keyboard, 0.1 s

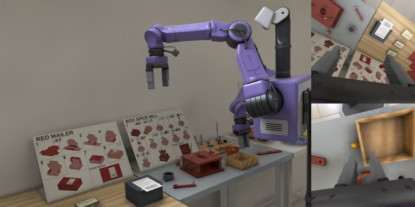R 451 484 1498, 10 98 -15, -83 0 -56, 28. L 7 102 1227, 0 100 0, -60 0 -80, 94. Base. Camera 568, -1 15 99, 100 7 0

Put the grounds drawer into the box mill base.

R> f5
